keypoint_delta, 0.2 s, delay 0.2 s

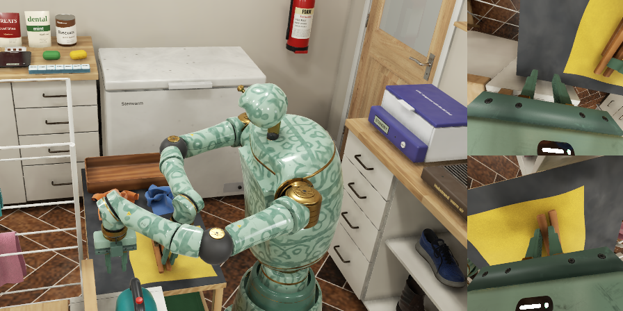R -106 1101 1247, -25 97 -7, -93 -26 -26, 14. L -243 1060 1156, 1 100 1, 96 -1 28, 30. Base. Camera 1132, 4 50 87, 100 -8 0

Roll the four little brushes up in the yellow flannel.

R501500499512503506485495498 L500500500 B500500500
